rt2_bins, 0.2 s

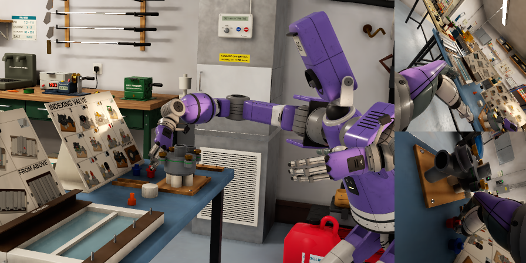R 600 -343 923, 51 -9 -86, 17 99 -1, 6, tips 15 32 124, 15 63 125, 6 44 69, -10 42 61. L 421 283 1081, 33 -93 -18, -92 -36 17, 96, tips 15 12 123, 21 -106 124, 4 -106 125, -13 -107 122. Base. Camera 1173 1318 1373, -40 -90 -18, -92 40 3

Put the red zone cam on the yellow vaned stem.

0 128 129 153 128 128 126 255 128 128 128 128 128 128 128 128 128 128 128 128 128 128 128 128 128 128 0 128 128 128 128 128 128 128 128 128 128 128 128 128 128 128
